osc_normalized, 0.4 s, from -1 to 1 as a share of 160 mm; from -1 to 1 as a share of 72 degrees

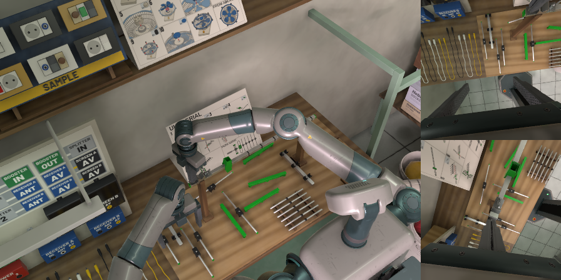R 635 201 321, 0 1 -100, -97 -23 0, 2. L 433 360 368, 0 0 -100, 0 -100 0, 128. Base. Camera -242 569 1666, 57 -30 -77, -53 -85 -6

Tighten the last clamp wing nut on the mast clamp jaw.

[0.002, 0.000, 0.025, 0.006, 0.001, 0.156, 0.42, 0.000, 0.000, 0.000, 0.000, 0.000, 0.000, -1.00, 0.000, 0.000, 0.000]
